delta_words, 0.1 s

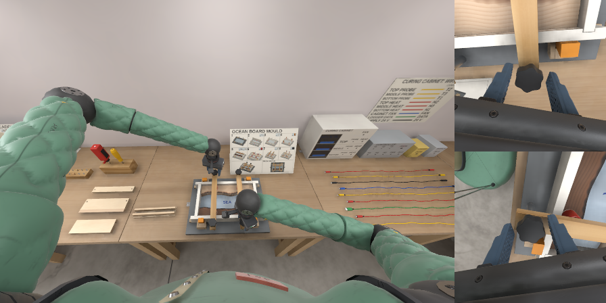R 74 726 247, 0 100 0, -42 0 91, 50. L -75 726 524, 0 100 0, -96 0 27, 50. Base. Head 0 46. Camera 836, 0 72 69, 100 0 0

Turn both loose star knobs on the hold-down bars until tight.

R right 13 up 33 away 9 tipaway 0 open 6 L left 5 up 30 near 7 B500500500 E500499
